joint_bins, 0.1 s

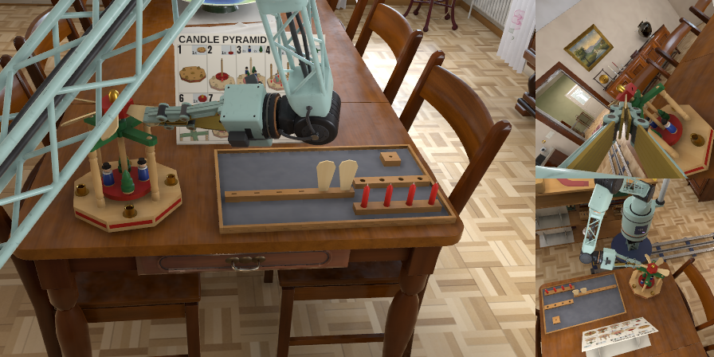R joints 48 48 106 60 94 77, 647 -243 1007, 32 93 -16, 51 -31 -80, 1. Torso joints 33. Base. Camera -358 -345 1544, 82 -11 -57, -11 -99 4

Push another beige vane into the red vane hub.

131 124 143 140 120 121 0 128 128 128 128
